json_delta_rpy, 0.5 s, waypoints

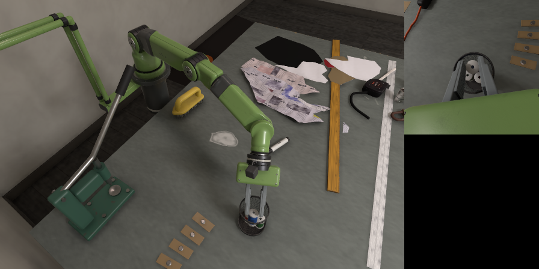R 650 -307 96, 32 -70 -64, -90 -44 2, 26. Camera 745 -599 793, -41 50 -76, 82 57 -7

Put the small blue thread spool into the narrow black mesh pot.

{"arm": {"position": {"x": 0.0, "y": 0.0, "z": -14.0}, "rotation": {"roll": 0.1, "pitch": 0.1, "yaw": -0.7}, "grip": 0.16}}
